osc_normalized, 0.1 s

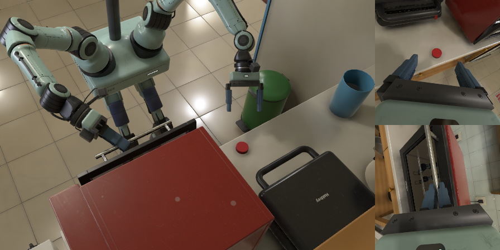R 535 -262 231, 79 48 -38, 44 0 90, 12. L 537 177 118, 66 -38 -65, -50 -87 0, 94. Camera 1064 -419 1072, -48 33 -81, 53 85 3

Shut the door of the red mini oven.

[0.028, 0.003, 0.006, 0.005, 0.005, 0.000, 1.00, 0.000, 0.000, 0.000, 0.000, 0.000, 0.000, -1.00]
